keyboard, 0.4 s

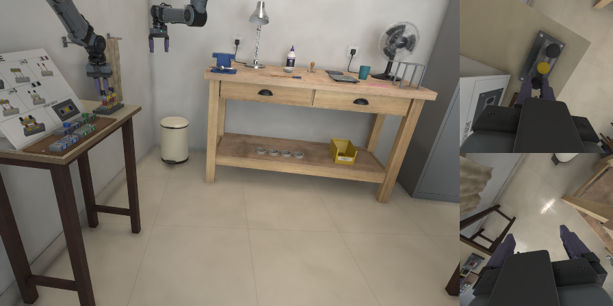R -415 202 1835, 0 100 0, 69 0 73, 94. L -546 331 1277, -3 98 21, 99 0 15, 21. Base. Camera 1210, 3 42 91, 100 -7 0

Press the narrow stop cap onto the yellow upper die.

L> z12
